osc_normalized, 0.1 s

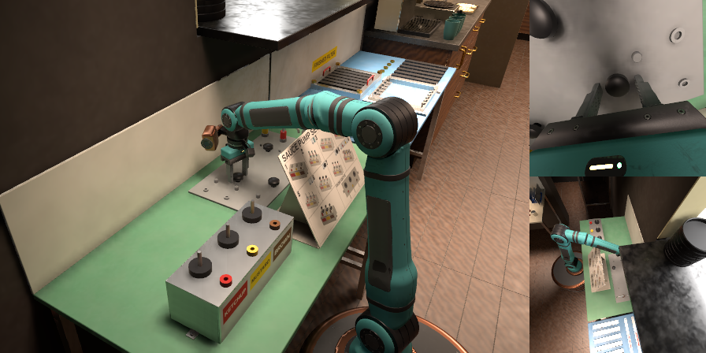R 687 -186 832, 0 0 -100, 25 97 0, 58. Base. Camera -27 892 1666, 41 -73 -54, -86 -51 3

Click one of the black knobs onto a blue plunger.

[0.000, 0.000, 0.000, 0.000, 0.000, 0.000, 0.68, 0.000, 0.000, 0.000]
